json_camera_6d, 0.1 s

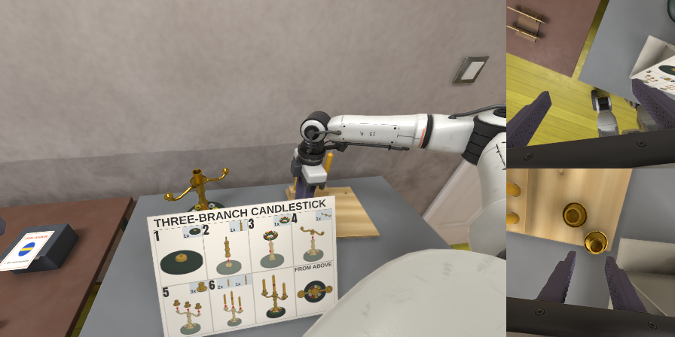R 149 109 647, 1 80 60, 11 59 -80, 46. L -380 96 228, 0 80 60, 79 -37 49, 128. Base. Head -38 37. Camera 598, 0 -80 -60
{"right": {"position": [0.149, 0.109, 0.647], "rotation": [0.993, -0.074, 0.088, 0.115, 0.593, -0.797], "gripper": 0.046}, "left": {"position": [-0.380, 0.096, 0.228], "rotation": [-0.614, -0.475, 0.631, 0.789, -0.370, 0.490], "gripper": 0.128}, "base": [0.000, 0.000, 0.000], "head": [-0.661, 0.644]}

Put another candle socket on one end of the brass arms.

{"right": {"position": [0.160, 0.132, 0.662], "rotation": [0.948, -0.195, 0.251, 0.318, 0.567, -0.760], "gripper": 0.046}, "left": {"position": [-0.380, 0.096, 0.228], "rotation": [-0.614, -0.475, 0.631, 0.789, -0.369, 0.491], "gripper": 0.128}, "base": [0.000, 0.000, 0.000], "head": [-0.658, 0.644]}
